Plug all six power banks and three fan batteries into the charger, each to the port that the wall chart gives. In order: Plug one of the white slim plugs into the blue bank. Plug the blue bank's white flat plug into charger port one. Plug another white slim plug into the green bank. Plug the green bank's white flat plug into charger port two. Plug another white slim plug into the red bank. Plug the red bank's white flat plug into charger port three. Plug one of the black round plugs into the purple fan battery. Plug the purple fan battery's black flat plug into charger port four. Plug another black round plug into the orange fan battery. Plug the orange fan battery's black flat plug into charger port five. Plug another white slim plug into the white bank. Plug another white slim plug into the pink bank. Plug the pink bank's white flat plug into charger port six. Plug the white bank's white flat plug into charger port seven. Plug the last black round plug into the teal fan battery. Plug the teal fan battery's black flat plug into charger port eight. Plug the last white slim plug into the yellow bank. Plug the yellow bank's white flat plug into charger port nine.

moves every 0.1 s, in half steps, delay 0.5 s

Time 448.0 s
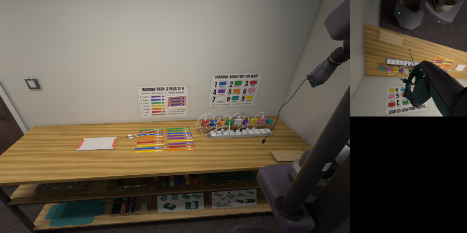C532 R689572461516549586459582460000t518536606i519557607m507545563r490544555l478542551e706563355

B500492501
hold
hold
hold
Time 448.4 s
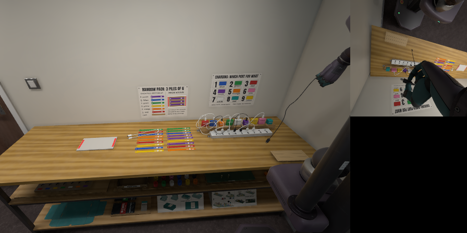C532 R700572462516549586459582460000t518536606i519557607m507545563r490544555l478542551e719563356

hold
Rt502507497i502493496r500499500
hold
hold
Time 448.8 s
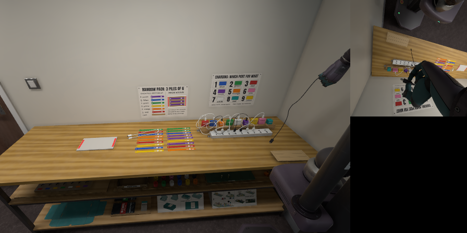C532 R703572463516549586460582460000t518536606i519557607m507545563r490544555l478542551e723563356

hold
hold
hold
hold
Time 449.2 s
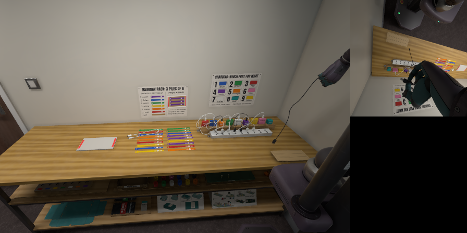C532 R703572463516549586460582460000t518536606i519557607m507545563r490543556l478542551e722563356

hold
hold
hold
hold
